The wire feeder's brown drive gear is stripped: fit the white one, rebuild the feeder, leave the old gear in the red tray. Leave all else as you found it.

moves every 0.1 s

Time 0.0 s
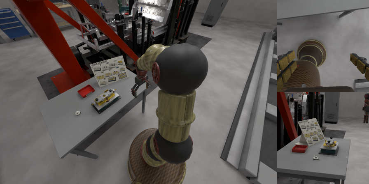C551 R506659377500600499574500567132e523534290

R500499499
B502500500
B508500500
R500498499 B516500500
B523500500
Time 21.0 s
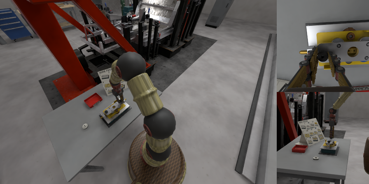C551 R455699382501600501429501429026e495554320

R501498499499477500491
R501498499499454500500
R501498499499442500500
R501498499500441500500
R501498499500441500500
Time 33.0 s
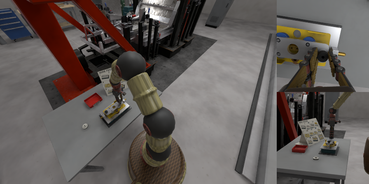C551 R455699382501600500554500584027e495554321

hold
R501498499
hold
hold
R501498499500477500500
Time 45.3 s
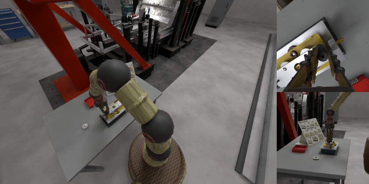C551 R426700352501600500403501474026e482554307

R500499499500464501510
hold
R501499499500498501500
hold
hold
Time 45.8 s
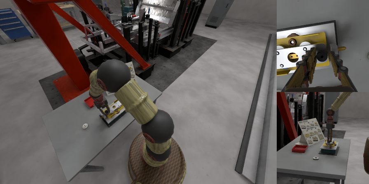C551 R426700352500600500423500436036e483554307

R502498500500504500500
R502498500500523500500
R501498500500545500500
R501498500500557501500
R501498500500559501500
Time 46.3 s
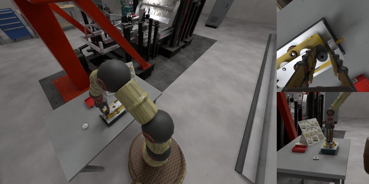C551 R426700352500600500401500484036e483553307

R502498500499558500500
R502499500499558500500
R501499500500559500500
R501499499500559500500
R501498499500559500500
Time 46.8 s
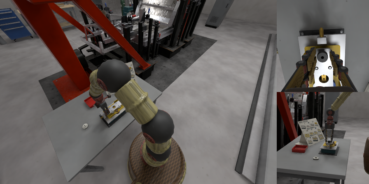C551 R426700352500600500429500570036e483554307

R502498500500559500500
R502498500500558501500
R501498500499558501500
R501498500499559500500
R501498500499559500500
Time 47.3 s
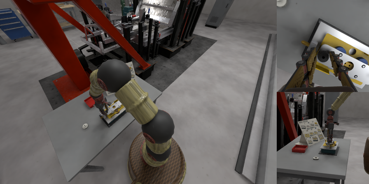C551 R426700352500600500525500597036e483553307

R502499500500558500500
R502499500500559500500
R502498500500559500500
R501498500500559500500
R501498500500558501500
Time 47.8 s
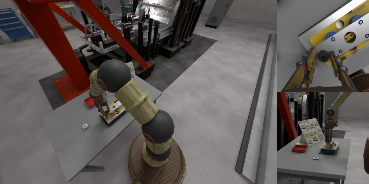C551 R426700352500600500599500516036e483554307

R501499499499558501500
R502498499499559501500
R502498500500559500500
R501498500500559500500
R501499500500558500500
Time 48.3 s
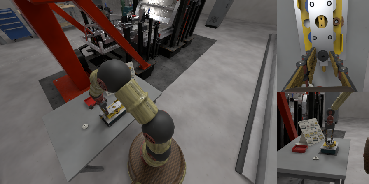C551 R426700352500600500564500423036e483553307

R501499500499558500500
R501498500499559500483
R501498500500559500500
R502498500500555500500
R502498499500535501500
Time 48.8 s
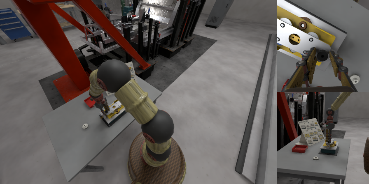C551 R426700352500600500467500406036e483554307

R502498500500514501500
hold
R501499499
hold
hold
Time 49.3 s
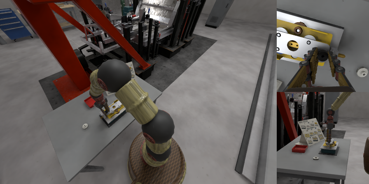C551 R426700352500600500455499411026e483553307

R501499499500477500500
R501498499501453500500
R501498499501441500500
R501499499501441500500
R501499500501441500500
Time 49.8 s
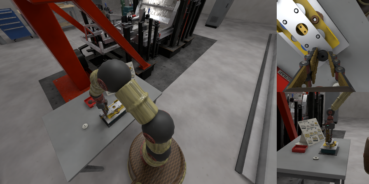C551 R426700351500600499526500403026e483554307

R501499500501440500500
R501498500501440500500
R501498500501441500500
R501498500501442501500
R500499500500442501500
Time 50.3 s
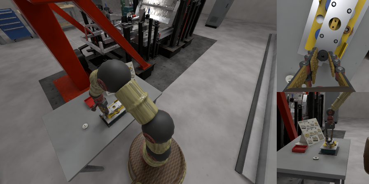C551 R426700351500600500597500475026e483554307

R500499500500441501500
R500498500500441501500
R500498500500441501500
R500498500500441501500
R499498500500442501500
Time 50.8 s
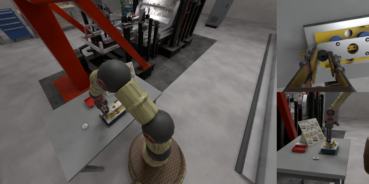C551 R426700351500600500570500571026e482554307

R499499500500442501500
R499498500500441501500
R499498500500441501500
R499498500500441501500
R499498499500441501500
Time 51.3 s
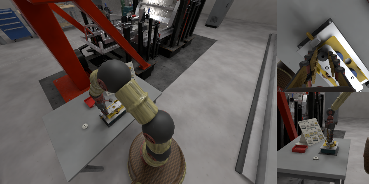C551 R426700352500600500473500596026e482554307

R499498499500442501500
R499499499500442501500
R499498499500441501500
R499498499500441501500
R500498498500441500500
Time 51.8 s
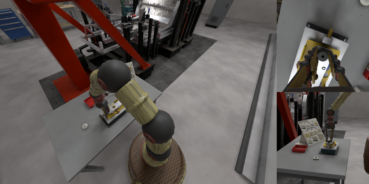C551 R426699352500600500403500525026e483554307

R500498498500442500500
R500498498500442501500
R500499498500445501514
R500499498500464500510
Re495498504
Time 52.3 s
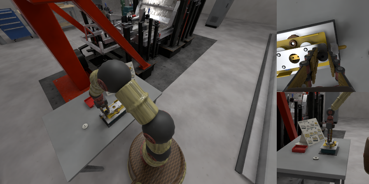C551 R426699352500600500422500438026e483554307

hold
R501499499
hold
R503498501500504501500
R502498500500523501500
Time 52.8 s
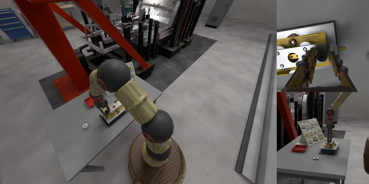C551 R426699352500600500421500438036e483553307

R502498500500544500500
R501499499499556500500
R501499500499559500500
R501498500500559500500
R502498500500559500500
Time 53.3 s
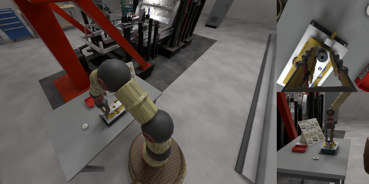C551 R426700352500600500403500525036e483553307

R502498500500558500500
R502499500500559500500
R501498500500559500500
R501498499500559500500
R501498500500558501500
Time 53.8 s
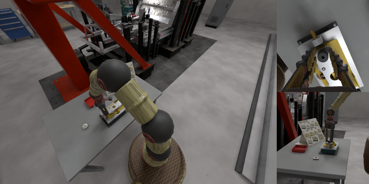C551 R426699352500600500474500596036e483553307

R501499500500558501500
R502499500499559500500
R502498500499559500500
R501498500500559500500
R501498500500558500500
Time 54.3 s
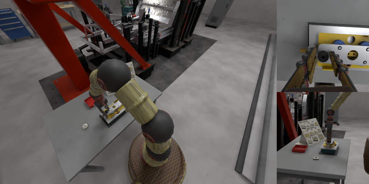C551 R426699352500600500562500578036e483553307

R501498500500558501500
R502498500500559501500
R502499499499559500500
R502499500499559500500
R501499500500559500500
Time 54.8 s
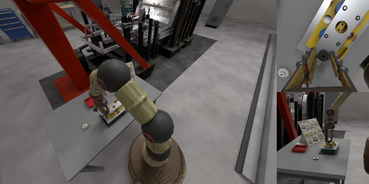C551 R426699352500600500599500485036e483553307

R501498500500558501500
R501498499500558501500
R502498500500559500500
R502498500500559500500
R501498500500559500483
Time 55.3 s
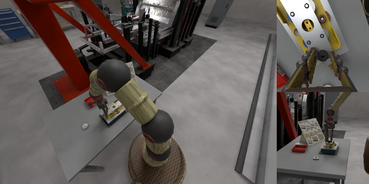C551 R426699352500600500527500404036e483553307

R501498500500558501500
R501499500500555501500
R502499500500536500500
hold
hold
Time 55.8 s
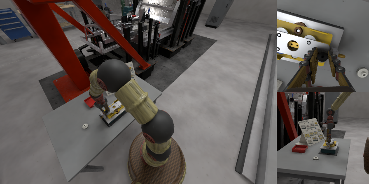C551 R426700352500600500455500411027e483553307

hold
R501498499500500501500
R501498499500500501491e495500505
Re496500504
hold
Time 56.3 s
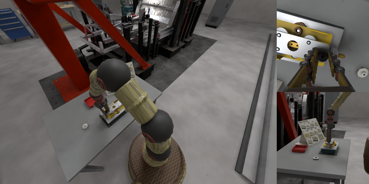C551 R426700351500600500455500411025e482553307

hold
R501498499500477500500
R501498499500453500500
R501498500500441500500
R501498500500441500500
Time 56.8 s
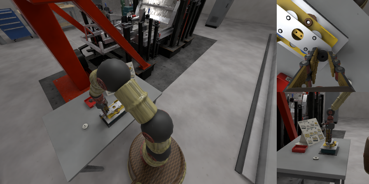C551 R426700351500600500506500400025e482553307

R501498500500441500500
R500498500501441500500
R500498500501441500500
R500498500501441500500
R500498500501441500500
